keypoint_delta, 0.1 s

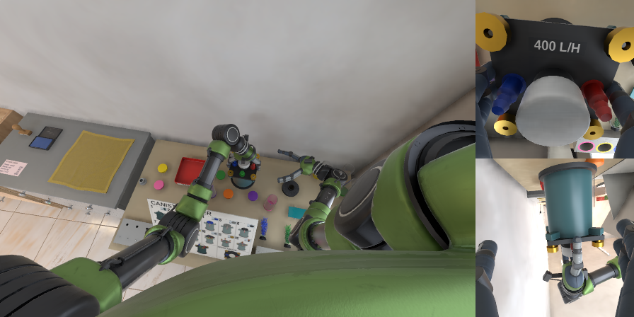R 200 825 384, -97 22 9, -9 0 -100, 126, tips 0 -75 146, 12 74 147, -12 74 147. L 28 789 366, 0 100 0, 98 0 -19, 113, tips 0 65 146, 12 -66 147, -12 -66 147. Base. Head -14 63. Camera 984, 0 89 45, 100 0 0

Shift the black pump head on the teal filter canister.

R500500499t500500500i500500500m500500500 L500495499485501503514501497t500457500i500537502m500537502 B500500500 E500500
